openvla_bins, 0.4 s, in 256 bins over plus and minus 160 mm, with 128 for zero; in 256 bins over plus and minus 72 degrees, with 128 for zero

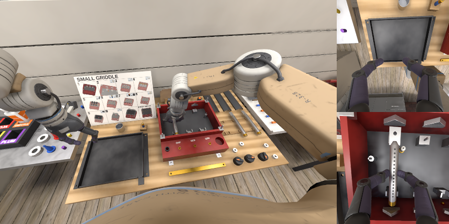R 33 53 658, -4 42 91, 99 -12 10, 13, tips 0 -13 145, 0 16 146. L -315 112 429, 0 64 77, 99 -12 10, 44, tips 0 31 146, 0 -30 147. Base. Camera 1456, 0 -64 -77

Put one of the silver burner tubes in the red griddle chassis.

128 130 130 122 129 127 0 128 128 128 128 128 128 128 128 128 128 128 128 90 128 128 128 128 128 128 128 128 128
